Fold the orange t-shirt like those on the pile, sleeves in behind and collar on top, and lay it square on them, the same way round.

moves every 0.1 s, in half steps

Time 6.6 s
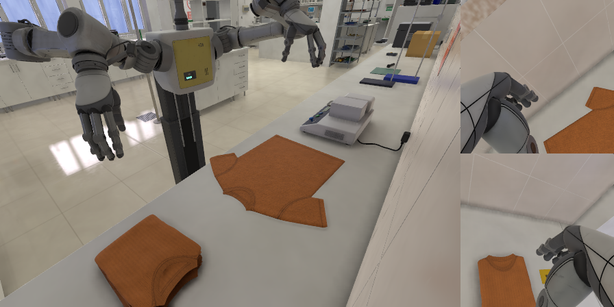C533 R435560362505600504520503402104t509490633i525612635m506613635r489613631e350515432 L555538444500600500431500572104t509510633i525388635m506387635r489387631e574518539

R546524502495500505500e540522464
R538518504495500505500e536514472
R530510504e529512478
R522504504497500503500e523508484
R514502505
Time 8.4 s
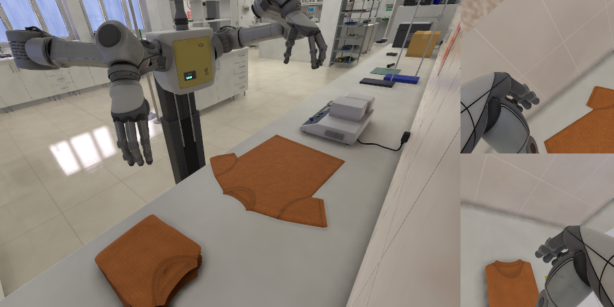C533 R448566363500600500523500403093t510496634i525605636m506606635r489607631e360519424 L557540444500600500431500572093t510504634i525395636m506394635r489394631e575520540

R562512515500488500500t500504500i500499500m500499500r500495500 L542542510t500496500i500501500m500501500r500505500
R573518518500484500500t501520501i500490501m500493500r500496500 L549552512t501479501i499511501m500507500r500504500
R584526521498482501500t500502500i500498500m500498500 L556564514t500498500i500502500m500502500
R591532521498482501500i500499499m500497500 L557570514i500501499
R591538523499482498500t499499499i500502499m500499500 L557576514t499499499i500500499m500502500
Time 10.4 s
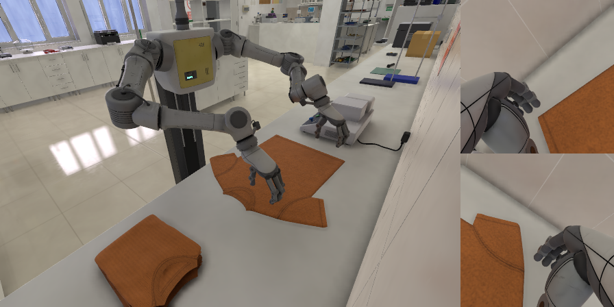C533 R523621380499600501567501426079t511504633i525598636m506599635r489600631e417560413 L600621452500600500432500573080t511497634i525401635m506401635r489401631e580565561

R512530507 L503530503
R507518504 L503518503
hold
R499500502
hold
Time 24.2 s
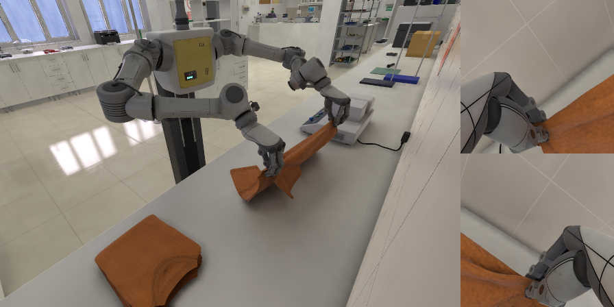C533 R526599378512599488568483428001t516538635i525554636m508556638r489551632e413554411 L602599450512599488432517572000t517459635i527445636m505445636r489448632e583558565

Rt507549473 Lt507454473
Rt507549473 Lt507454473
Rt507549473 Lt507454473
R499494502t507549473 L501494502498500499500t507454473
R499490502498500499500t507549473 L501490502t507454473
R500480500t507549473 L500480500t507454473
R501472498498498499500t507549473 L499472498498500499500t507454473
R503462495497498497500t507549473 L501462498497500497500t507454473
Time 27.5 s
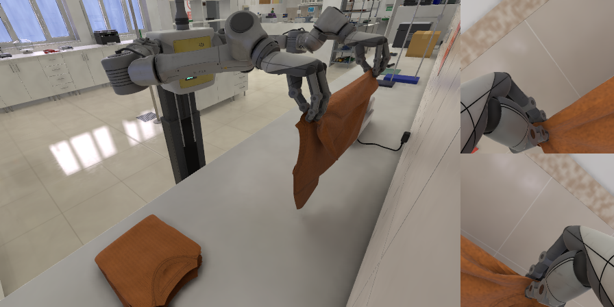C533 R542548359530591470565458437001t516538635i525554636m508556638r489551632e425534411 L615548434530591470436542564000t517458635i527445636m505445636r489448632e582537552

Rt507548473 Lt507454473
Rt507548473 Lt507454473
Rt507548473 Lt507454473
Rt507548473 Lt507454473
Rt507548473 Lt507454473
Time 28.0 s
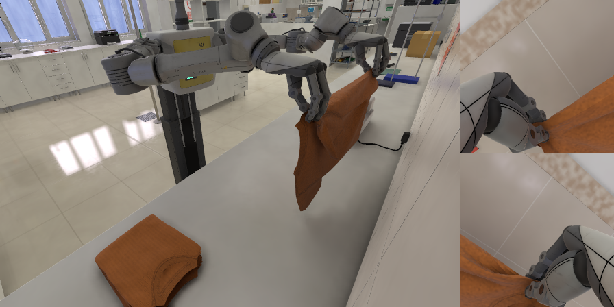C533 R542548359530591470565458437001t516538635i525554636m508556638r489551632e425534411 L615548434530591470436542564000t517458635i527445636m505445636r489448632e582537552

R497500505t507548473 L497500505t507454473
R495502505t507548473 L495502505t507454473
R494508508t507548473 L494508508t507454473
R490516511t507548473 L490516511t507454473
R488524516t507548473 L488524516t507454473
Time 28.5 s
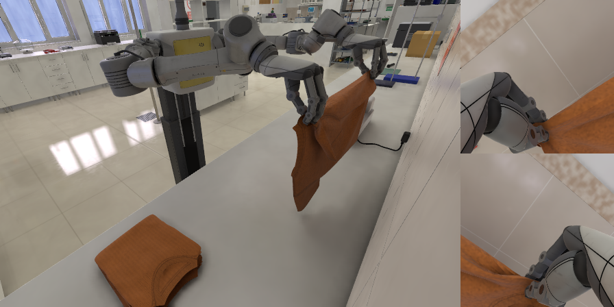C533 R541550360530591470565458437001t516538635i525554636m508556638r489551632e423535411 L614550435530591470436542564000t517458635i527445636m505445636r489448632e582538554

R484528519t507548473 L484530519t507454473e504518514
R478536525t507548473 L478534525t507454473e505520519
R472538528t507548473 L473538530t507454473e506524521
R466542534t507548473 L468542535t507454473
R463544539t507548473 L463542541t507454473
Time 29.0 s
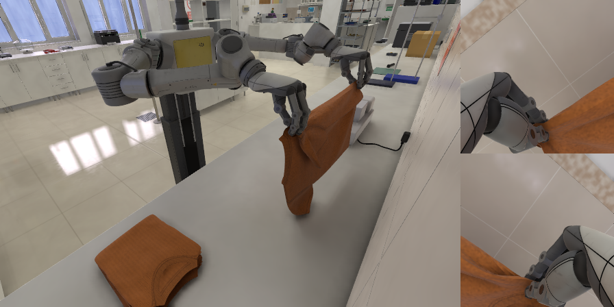C533 R535560366530591470565457437001t516538635i525554636m508556638r489551632e415542410 L608560441530591470436542564000t517458635i527445636m505445636r489448632e584544561

R461544541t507548473e463524500 L462544543t507454473
R462544543t507548473e465524501 L461544541t507454473
R463546541t507548473e468528502 L463546541t507454473
R463548541t507548473e466526503 L463548541t507454473
R465548540t507548473 L465550540t507454473
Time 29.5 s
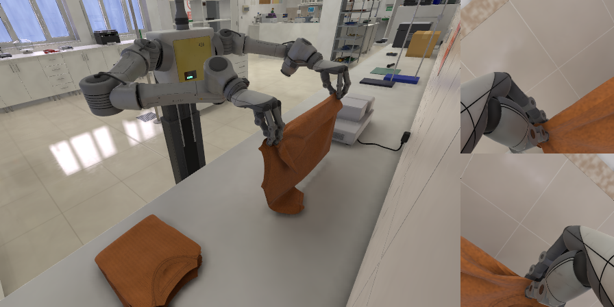C533 R525573377530590470565457437001t516538635i525554636m508556638r489551632e403548411 L598573452530591470436542564000t517458635i527445636m505445636r489448632e585553570

R465546540t507548473 L467546540t507454473
R465548540500500500500t507548473 L465546540t507454473e497530526
R465548540t507548473 L465548540500500500500t507454473e497528526
R465548540499500498500t507548473 L465550540t507454473e497528526
R465550538t507548473 L465550540499498498500t507454473e495532526
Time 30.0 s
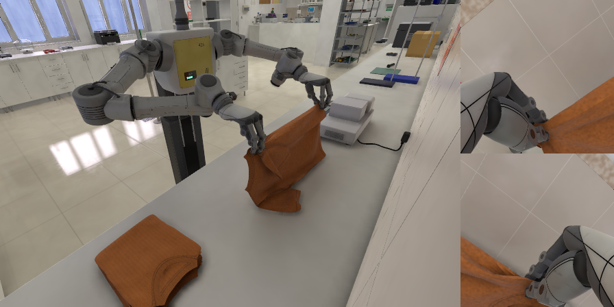C533 R516585386531590470564457437001t516538635i525554636m508556638r489551632e394557413 L590585461530590470436543564000t517458635i527445636m505445636r489448632e585561579

R465548538t507548473 L465548540t507454473
R465548540t507548473 L465548540500500500500t507454473
R465548540t507548473 L465548540t507454473
R465548540t507548473 L465548538t507454473
R465548538t507548473 L465548538500500500500t507454473
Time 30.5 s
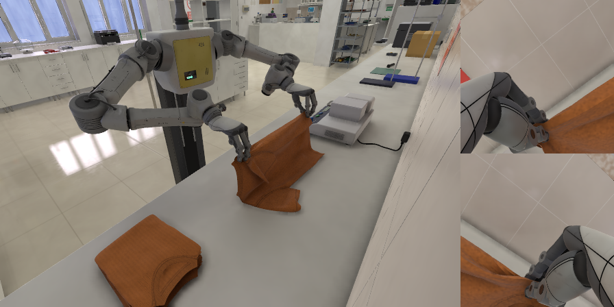C533 R506599398531590469564456437001t516538635i525554636m508556638r489551632e386565416 L580599473531590469436544563000t517458635i527445636m505445636r489448632e582571586

R465548538498500499500t507548473e473530515 L465548540t507454473e488532526
R465548540t507548473 L465548540499500498500t507454473e488530526
R465548540t507548473 L465548538t507454473e486532524
R465548538t507548473 L463550539t507454473e486532524
R465548538t507548473 L465548540500500500500t507454473
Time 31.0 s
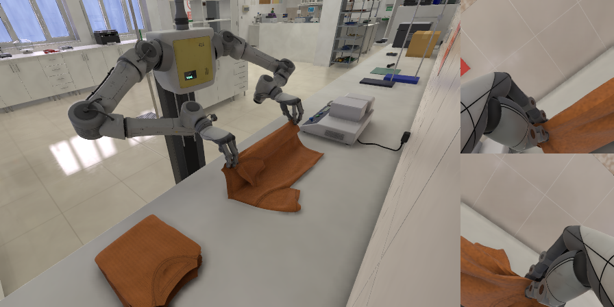C533 R497613408532589468564455437001t516538635i525554636m508556638r489551632e378573421 L570613483532590469436545563000t517458635i527445636m505445636r489448632e578580594

R465548538t507548473 L465548540t507454473
R465548540499498498500t507548473 L465548538498500499500t507454473
R465546538t507548473 L465548538t507454473
R466544536498500499500t507548473e477526523 L468544535t507454473e481524524
R471540532t507548473 L471538532t507454473e486518518
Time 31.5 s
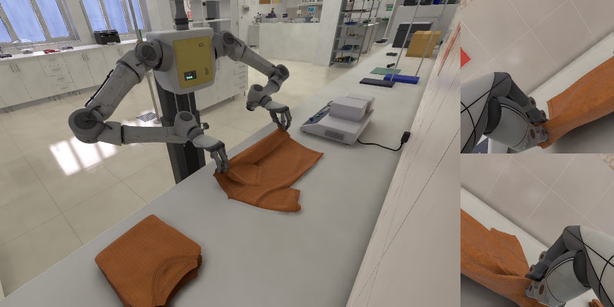C533 R488626418533589468563454438001t516538635i525554636m508556638r489551632e370582428 L561626493533589468437546562000t517458635i527445636m505445636r489448632e573589602

R477536529t507548473 L477534529t507454473e486518518
R480528524t507548473 L480528524500500500500t507454473e486516516
R482520519t507548473 L482520519t507454473e489512511
R487514514t507548473 L487516514t507454473e494508508
R492508508t507548473 L492510508t507454473
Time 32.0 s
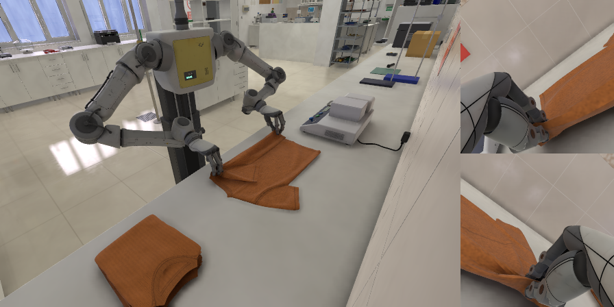C533 R483633423533588467563453438001t516538635i525554636m508556638r489551632e366585432 L556633499533589468437546562000t517458635i527445636m505445636r489448632e569593606

R495504503t507548473 L497504505t507454473
Rt507548473 Lt507454473
Rt507548473 Lt507454473
R501498502499500498500t507548473 Lt507454473
Rt507548473 L499498502499500498500t507454473
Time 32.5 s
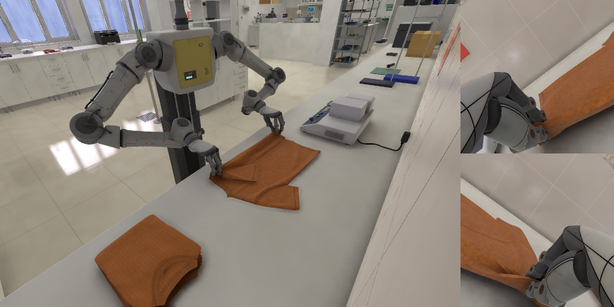C533 R482634424534588467563453438001t516538635i525554636m508556638r489551632e365586433 L556634499533589468437546562000t517458635i527445636m505445636r489448632e569593606

Rt507548473 Lt507454473
Rt507548473 Lt507454473
Rt507548473 Lt507454473
Rt507548473 Lt507454473
Rt507548473 Lt507454473
R497500503t507548473 L497500503t507454473
R493504506t507548473 L495504505t507454473
R492508508t507548473 L494508508t507454473
R492510508t507548473 L492510508t507454473
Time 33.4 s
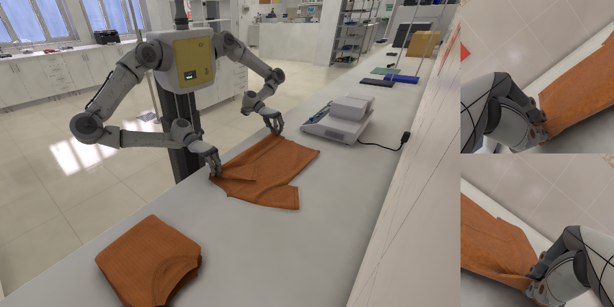C533 R481635424534588467563453438001t516538635i525554636m508556638r489551632e365587434 L555635500534589468437547562000t517458635i527445636m505445636r489448632e568594606

R493506506t507548473 L494506508t507454473
R497502505t507548473 L497502505t507454473
Rt507548473 Lt507454473
Rt507548473 Lt507454473
Rt507548473 Lt507454473
Rt507548473 Lt507454473
Rt507548473 Lt507454473
Rt507548473 L500498500t507454473
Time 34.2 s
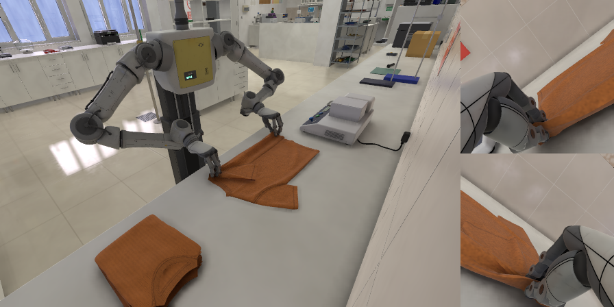C533 R481636425534588467563453438001t516538635i525554636m508556638r489551632e364587434 L554636500534589468437547562000t517458635i527445636m505445636r489448632e568595607

Rt507548473 Lt507454473
Rt507548473 Lt507454473
Rt507548473 Lt507454473
Rt507548473 Lt507454473
Rt507547474m497482489 Lt507455474i491527486m500514492
Rt504534484i496486493m498492493r499508501 Lt504469485i495515493m501505496r499492501
Rt499504497i499509500m499514500r499518501 Lt499499497i499490501m501486500r499481501
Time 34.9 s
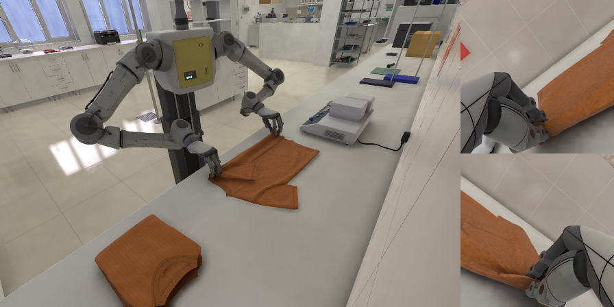C533 R481636425534588467563453438002t517539635i526556636m507558637r489555632e364587434 L554636500534589468437547562000t517458634i528445636m507443636r489444632e568595607

Rt497481500i500521500m499525498r500531501 Lt496522500i499474500m500478500r500469501
Rt496476500i500524500m499523499r500522500 Lt496527500i497473499m499480499r500478500
Rt496477500i499523499m499516498r501510498 Li498479498m499482500r501490499
Rt499492499i499511499m500506499r500505498 Lt499509500i499492499m500491500r500496498
Rt499495500m500501500 Lr500497499
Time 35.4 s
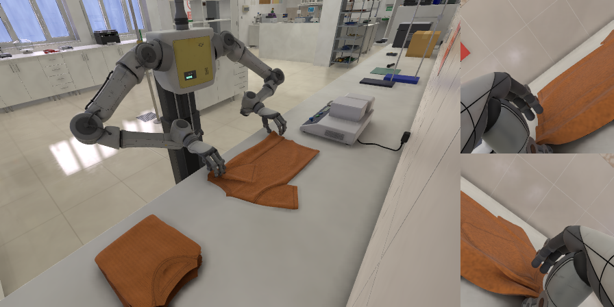C533 R481636425534588467563453438048t514520633i524584635m506584635r489582631e364587434 L554636500534588468437547562048t513481634i525416635m506417635r489419631e568595607

Ri500499500 Li500501500
Rr500501500 Li500501500
Rt499496501
R498500501 Lt500502500
Rt499495500
R498500501t499495500 Lt500503500
R499498502 L499498502
L499496502
R499496502 L499496502
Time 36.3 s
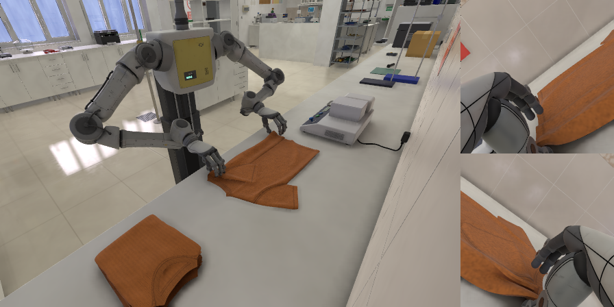C533 R481635425534588467563453438049t513518634i524583635m506583636r489584631e364587434 L554635500533589468437546562049t513482634i525417635m507417635r489417631e568594607

R497494503 L497494503
R497492503 L497492503t500499500
R497490505501500502500t500501500 L497488505501500502500
R497486505t500503500 L497486505
R496482507503500503500 L495484505503500503500
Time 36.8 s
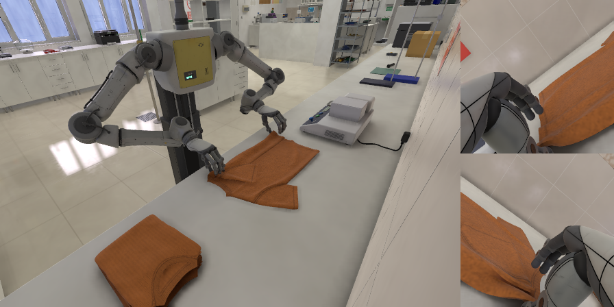C533 R480633426533589468564454438050t513517634i524583635m506583636r489584631e364586434 L554633501532589468436545562049t513482634i525417635m507417635r489417631e568594607

R496480507503500505500 L495480505503500503500
R497474505505500505500 L495474505505500505500e514482492
R497468505505500505500 L497468505506500507500
R497460505508500508500 L497462505508500508500
R497456505509500510500e513460472 L499456504508500508500
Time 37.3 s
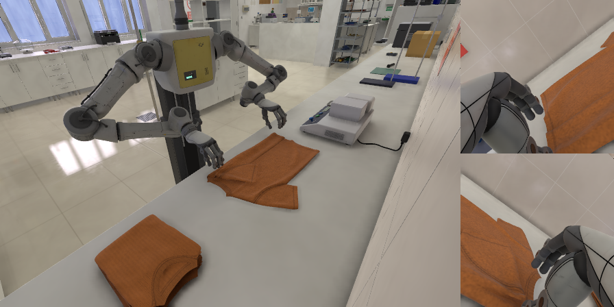C533 R479625427527593474566462435049t513518634i524583635m506583636r489584631e364580430 L553625502527593474434538565049t513482634i525417635m507417635r489417631e571590606

R501452502509500510500 L499452502509500510500
R502452499509500510500 L502452499509500510500
R505448495509500510500 L505450495511500510500e526462472
R506446492509500510500 L508446492511500510500e527456470
R510442489511500511500 L510442489511500510500e517472471
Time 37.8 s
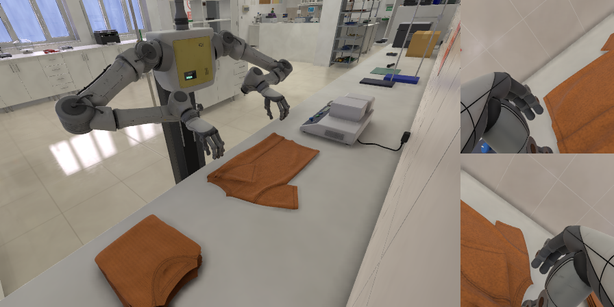C533 R480612426518597482569475432049t513518634i524583635m506583636r489584631e369568423 L554612501518597482431525568049t513482634i525417635m507417635r489417631e577581600

R513442486511500511500 L511442487511500510500e495516472
R513446486509500510500 L512446484509500510500e490528470
R511452489508500508500 L511454487508500508500e502504468
R508464492506500507500 L508466492505500505500
R505476495503500503500 L505478495503500503500
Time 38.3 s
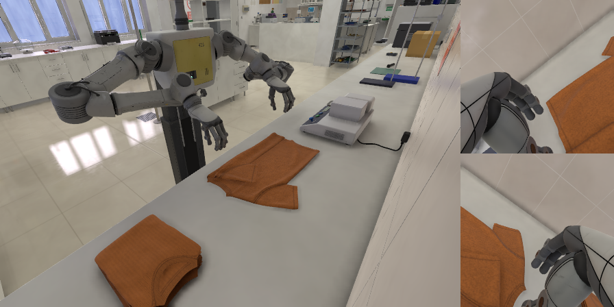C533 R483601423510599490571486431049t513518634i524583635m506583636r489584631e374556417 L556601497510599490430514570049t513482634i525417635m507417635r489417631e578582593

L502490499
R501494502500500500500
hold
L499498502
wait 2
R499500502
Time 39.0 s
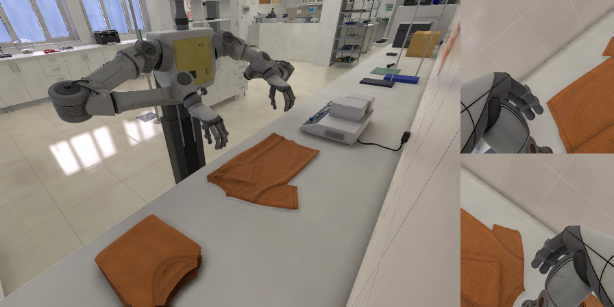C533 R483600422510599490571486431049t513518634i524583635m506583636r489584631e375555417 L557600497510599490429514570049t513482634i525417635m507417635r489417631e578581592

hold
hold
hold
R504500499t501503500i500497500m500496500r500497500 L502500499t501497500i500503500m500504500r500504500
R511502495t501505500i500495500m500494500r500495500 L505502497t501495500i500504500m500505500r500505500
R520504489501500502500 L512504491502500501500i500504500m500505500r500505500
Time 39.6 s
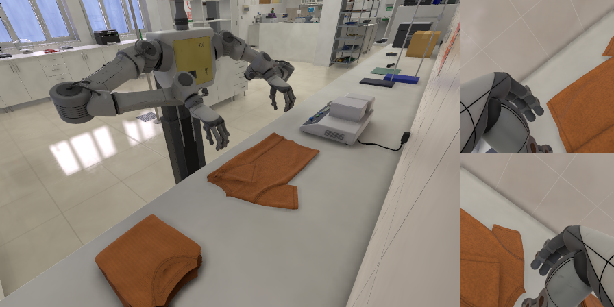C533 R485601422510599490571486431041t514521634i524579635m506579636r489580631e376555417 L557600496510599490429514570042t514479634i525420635m507421635r489420631e578581592

R528504482t501504500i500496500m500496500r500495500 L517506487t501496500i500504500m500505500r500504500
R539508477502500501500t500501500i501500500m500499500 L522508482502500501500t501496500i500504500r500503500
R549512473502500501500t501509498i500495499m500497499 L527512476i500501500m500501500
R559516466503500503500t500501500i500499500m500499500e559512488 L532516471501500504500t501484497i499508499m500504499
R568518459503500503500t500502500m500499500e565512489 L536520465501500504500t500499500i500501500m500501500
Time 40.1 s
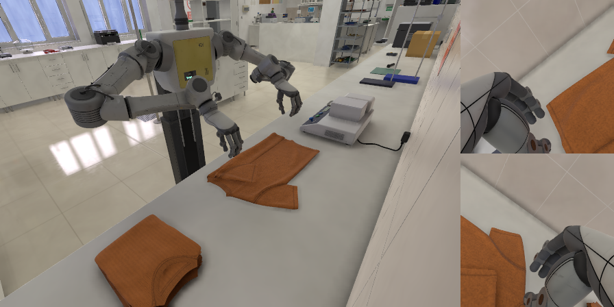C533 R498604413507600493571490430032t515527633i525575635m506575635r489576631e387558414 L565604490507600493429510570026t516468633i525427635m507426635r489424631e578580590

R573522456503502503500t500511498i500494499m500496499e575520492 L542524462503500503500t500493499i500504500m500503500
R577526455502502501500t500500501i500500501m501500500e576522496 L543528460503500503500t499507502i500497501m500498501
R577530455502500501500i500501500m500501500e574520499 L541530460503500503500t499505501
R574532458502500501500t499493501e577520502 L539532461503500503500m500498500
R574534458501500502500i500501500e578520506 L539534461
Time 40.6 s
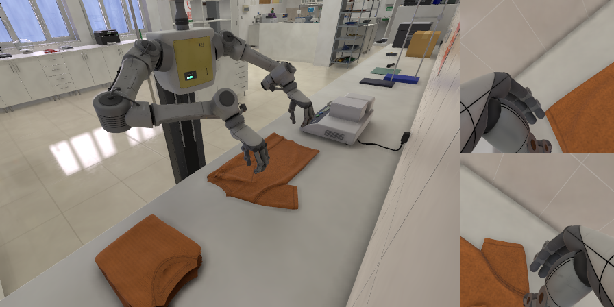C533 R518613401503600497571496430033t515527634i525575635m506575635r489576631e406563413 L576613478503600497429504570033t515474634i524425636m507425636r489424631e578580584

R574536458501500502500 L539536459501500502500
R575540457502500501500 L540540456503500503500
R575544457502500501500 L538546457503500503500
R570546459501500502500 L537546459501500502500
R561546465 L532546465501500502500
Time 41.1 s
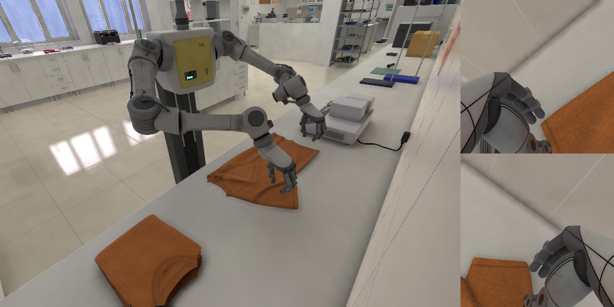C533 R538625389500600500571500430034t515526634i525575635m506575635r489576631e428567417 L587625467500600500429500570033t514474634i524425636m507424635r489424631e576583575

R543544476500500500500 L522544475e490510472
R527540485 L513542486e491510482
R514536490 L504536493
R505532497 L501530496
R502526499 L499526498
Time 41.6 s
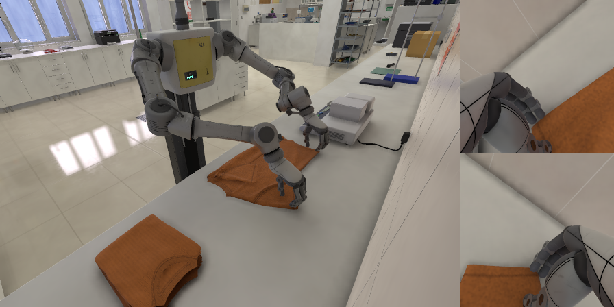C533 R544635386500600500571500430034t515526634i525575635m506575635r489576631e439572422 L590635463500600500429500570033t514474634i524425636m507424635r489424631e574586571

R500522500 L500522500
R498518501 L498516501
R498512501 L498512501
R499506502 L499506502
R499504502e511498503 L499504502
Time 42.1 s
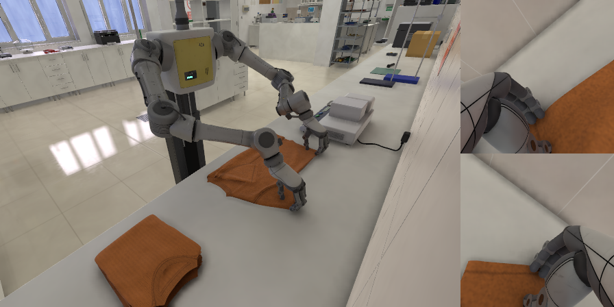C533 R545639385500600500571500430033t514526634i525575635m506575635r489576631e440575424 L590639463500600500429500570033t514474634i524425636m507425635r489424631e572588571

hold
hold
R497502503498502499500t500501500i500498500m500499500r500499500 L497502503498500499500t500497500i500502500m500502500r500502500
R495504505495502495500t501505500i500495500m500496500r500495500 L495502505497500495500t501494500i500506500m500505500r500505500
R493504506 L495502505
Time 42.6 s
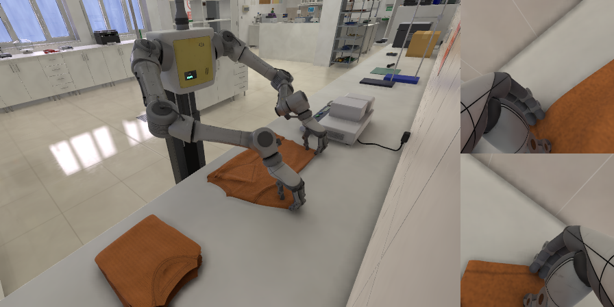C533 R544639386502600498571497429031t515527634i525573635m506574635r489575631e439575423 L590639463501600498429502570030t515472634i524427636m507426635r489426631e572589572

R493504506i500495500m500496500r500495500 L495502505t501495500i500506500m500505500r500505500
R497504503t500503500i500495500m500496500r500495500 L497504503t501496500i500506500m500505500r500505500
R497504503t500503500i500495500m500496500r500495500 L497502503t501496500i500506500m500505500r500505500
R495504505i500495500m500496500r500495500 L497502503t501496500i500506500m500505500r500505500
R495504505t500503500i500495500m500495500r500495500 L495502505t501495500i500506500m500505500r500505500
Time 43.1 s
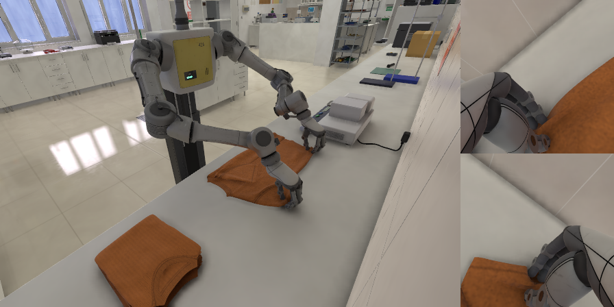C533 R543639387502600497571497430017t516533634i525565636m506567635r489566631e437575423 L589639464502600498429503570014t516466634i525437636m507435635r489435631e572589572

R495504505t500503501i500495500r500495500 Lt501495500i500506500m500505500r500505500
R495504505i500494500m500495500r500495500 L495502503t501495500i500507499m500505500r500505500
R495504503t500503500i500494499m500495500r500495500 L495502503t501495500i500507499m500505500r500505500
R495504503t501505500i500494500m500495500r500495500 L495502505t501495500i500507499m500505500r500505500
R495504503t501505500i500494500m500495500r500495500 Lt501495500m500505500r500505500
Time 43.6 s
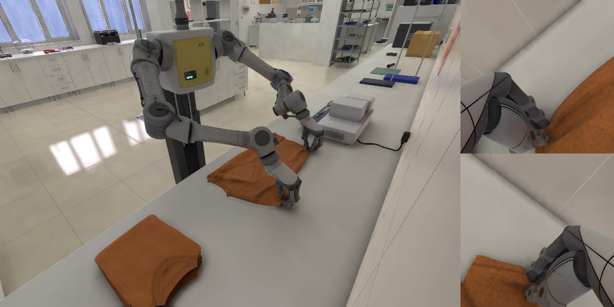C533 R543639387502600497571497429005t516537634i525557636m506560635r489558631e436576423 L588639465502600498429503570001t517460635i525444636m507442636r489443631e572589573

Ri500495500m500495500r500495500 Lt501494500i500505499m500506500r500505500
Rt501505500i500494499m500495500r500495500 L498504501t501493499m500507499r500505500
R499504502t501506500m500495500r500496500 Lt501488496i498508497m500505497
Rt500502500m500494500r500497500 Lt504470487i494518492m499510494
Rt502519493i497489496m500495497 Lt506455476i492526487m498515492
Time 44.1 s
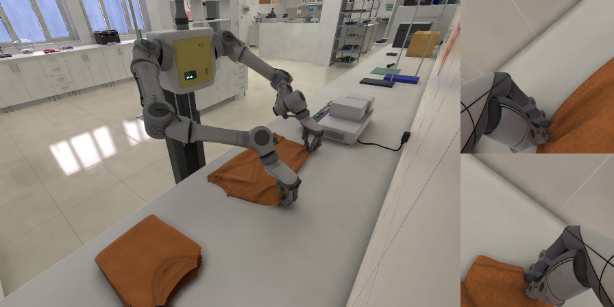C533 R543639387502600497571496429000t516539636i526554635m506554637r489552631e436576423 L588639465502600498429503570000t517459635i527446636m507444636r489448632e572589573

Rt505536483i494480491m499490494 Lt507452472i490527485m498517491
Rt507548473i491474486m499486491 Lt507452472i490526486
Rt507547473 Lt507452472
R497502503t507547473 L499502502t507453473
R495496503t507547473 L499500502t507454473
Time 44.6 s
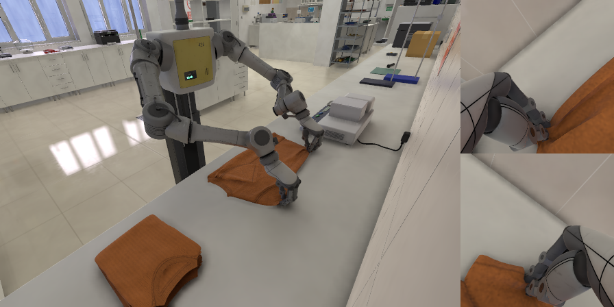C533 R542639388502600498571497429000t517541635i526553635m505552635r489551631e436576423 L588639465502600498429503570000t517457635i526446636m506445636r489448632e572589573

R493486506499500498500t507547473 L499496502498500499500t507454473i491527485
R489472511t507547473 L497490505t507454473
R482458519497500497500t507546473 L493484506497500497500t507455473
R476448525495500495500t507546473 L491478506495500495500t507455473
R468446529495500495500t507546473e462484483 L492476508494500493500t507455473
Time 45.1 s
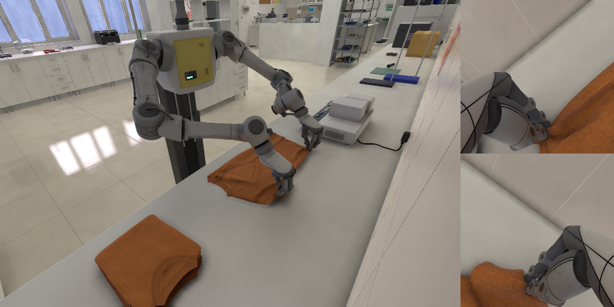C533 R538629392506600495571492430000t517541635i526553635m505552635r489551631e429574420 L587635466505600495429507570000t517456635i526446636m506446636r489448632e572590575

R467448532494500493500t507546473e460484484 L490476511494500493500t507455473
R464454536494500493500t507546473 L490478511492500494500t507455473
R459456540492500492500t507546473 L489480511492500492500t507455473
R456458543491500490500t507546473 L485480514491500490500t507455473e498504517
R451462548489500490500t507546473 L483480515489500489500t507455473e497506519
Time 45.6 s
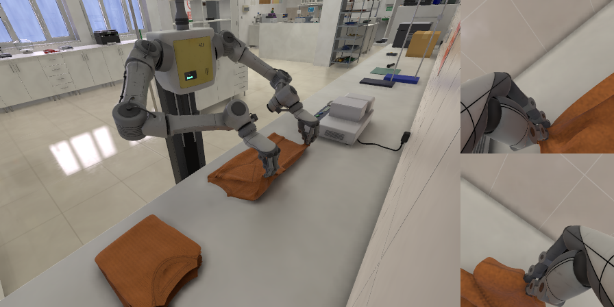C533 R529618400513598488570482430000t517541635i526553635m505552635r489551631e416572417 L585630468512599488430517569000t517456635i526446636m506446636r489448632e572591580

R453468548489498490500t507546473 L485482514489500489500t507455473e495510520
R458476542491498490500t507546473 L485488514489500490500t506456473e494512518
R468482534494500491500t507546473 L489490511492500492500t506456473
R479488522495500495500t507546473 L494494508495500495500t506457474
R489494511t507546473 L497496505497500497500t506457474
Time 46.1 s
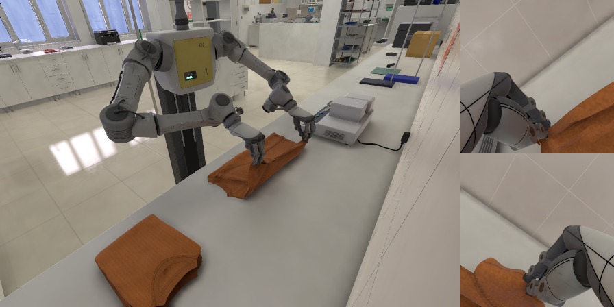C533 R520612410521596479568470433000t517541635i526553635m505552635r489551631e405575417 L582627471520596480432528567000t518454634i527445636m506446636r489448632e571593586

R495498505500500500500t507546473 Lt506457474
Rt507546473 Lt506457474
Rt507546473 Lt506457474
Rt507546473 Lt506457474
Rt507546473 Lt506457474
Rt507546473 Lt506458474
Rt507546473 Lt506458474
Rt507546473 Lt506458474
Rt507546473 Lt506458474
Rt507546473 Lt506458474
Rt507546473 Lt506459474
Rt507546473 Lt506459474
